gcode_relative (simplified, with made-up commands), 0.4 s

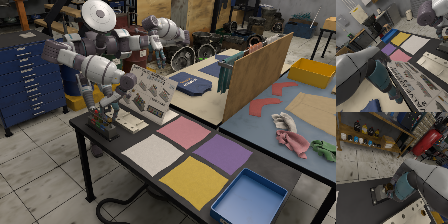R 806 -207 131, -1 0 -100, -41 -91 0, 11, tips 20 36 153, 23 78 154, 9 56 79. L 636 193 344, 0 0 -100, -100 0 0, 119, tips 22 14 152, 30 -130 154, 6 -130 154. Base. Camera 1962 -605 941, -69 48 -53, 54 84 5

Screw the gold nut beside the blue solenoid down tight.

T1 G91 G1 X0.0 Y0.0 Z0.0 A0.0 B0.0 C0.0 S17.6
T1 M100 (thumb) 0.2 -7.2 0.3
T1 M100 (index) -0.7 8.2 0.3
T1 M100 (middle) 0.0 -0.1 2.0
